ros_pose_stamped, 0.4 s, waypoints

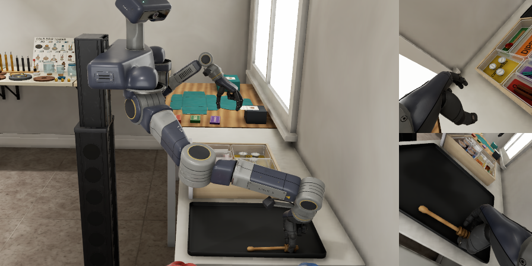R 514 -411 803, 0 -7 -100, 0 100 -7, 16, tips 15 25 124, 15 69 125, 7 43 75, -10 40 66, -22 39 60. L 397 420 983, 0 0 -100, -97 26 0, 70, tips 15 -4 124, 24 -89 126, 6 -89 125, -10 -40 66, -21 -39 60. Base. Camera 211 -1525 1531, 3 94 -33, 100 -2 2
right_pose: {position: {x: 0.5142, y: -0.4115, z: 0.8033}, orientation: {x: -0.002, y: -0.999, z: 0.035, w: 0.001}}
right_gripper: {position: 0.0161}
right_thumb: {thumb_x: 0.0151, thumb_y: 0.0251, thumb_z: 0.1240}
right_index: {index_x: 0.0151, index_y: 0.0690, index_z: 0.1251}
right_middle: {middle_x: 0.0065, middle_y: 0.0434, middle_z: 0.0746}
right_ring: {ring_x: -0.0100, ring_y: 0.0401, ring_z: 0.0661}
right_little: {little_x: -0.0216, little_y: 0.0394, little_z: 0.0599}
left_pose: {position: {x: 0.3975, y: 0.4200, z: 0.9827}, orientation: {x: -0.609, y: 0.793, z: 0.000, w: 0.000}}
left_gripper: {position: 0.0705}
left_thumb: {thumb_x: 0.0150, thumb_y: -0.0039, thumb_z: 0.1245}
left_index: {index_x: 0.0240, index_y: -0.0893, index_z: 0.1257}
left_middle: {middle_x: 0.0063, middle_y: -0.0894, middle_z: 0.1253}
left_ring: {ring_x: -0.0096, ring_y: -0.0403, ring_z: 0.0660}
left_little: {little_x: -0.0214, little_y: -0.0394, little_z: 0.0595}
base: {forward: 0.0000, left: 0.0000, turn_left: 0.000}

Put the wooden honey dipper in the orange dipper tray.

right_pose: {position: {x: 0.5142, y: -0.4117, z: 0.8009}, orientation: {x: -0.002, y: -0.999, z: 0.036, w: 0.001}}
right_gripper: {position: 0.0109}
right_thumb: {thumb_x: 0.0151, thumb_y: 0.0291, thumb_z: 0.1240}
right_index: {index_x: 0.0151, index_y: 0.0655, index_z: 0.1251}
right_middle: {middle_x: 0.0060, middle_y: 0.0434, middle_z: 0.0744}
right_ring: {ring_x: -0.0103, ring_y: 0.0401, ring_z: 0.0663}
right_little: {little_x: -0.0214, little_y: 0.0394, little_z: 0.0599}
left_pose: {position: {x: 0.3973, y: 0.4203, z: 0.9825}, orientation: {x: -0.609, y: 0.793, z: -0.001, w: 0.000}}
left_gripper: {position: 0.0706}
left_thumb: {thumb_x: 0.0151, thumb_y: -0.0038, thumb_z: 0.1244}
left_index: {index_x: 0.0240, index_y: -0.0895, index_z: 0.1257}
left_middle: {middle_x: 0.0062, middle_y: -0.0899, middle_z: 0.1252}
left_ring: {ring_x: -0.0097, ring_y: -0.0404, ring_z: 0.0662}
left_little: {little_x: -0.0212, little_y: -0.0394, little_z: 0.0595}
base: {forward: -0.0002, left: 0.0001, turn_left: 0.000}
